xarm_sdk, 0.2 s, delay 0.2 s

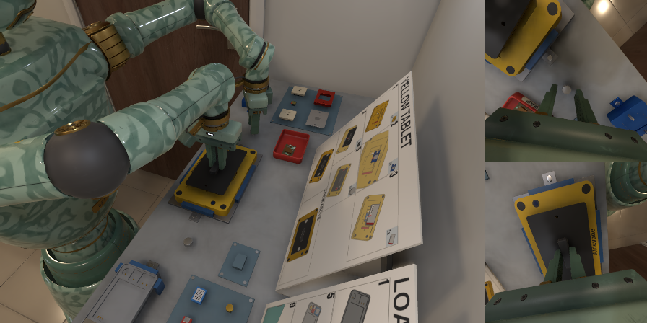R 425 139 57, -1 0 -100, -100 5 1, 15. L 459 330 38, -1 -2 -100, -44 90 -1, 34. Camera 646 -330 565, -23 68 -70, 95 31 -1
right.set_servo_cartesian([424.7, 139.2, 57.0, 179.6, -0.2, -93.1])
right.set_gripper_position(115)
left.set_servo_cartesian([458.8, 330.1, 37.5, -179.5, -1.0, -153.8])
left.set_gripper_position(260)

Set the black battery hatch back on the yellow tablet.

right.set_servo_cartesian([424.9, 139.0, 53.9, 179.6, 0.0, -93.1])
right.set_gripper_position(51)
left.set_servo_cartesian([458.8, 330.0, 37.6, -179.4, -1.0, -153.8])
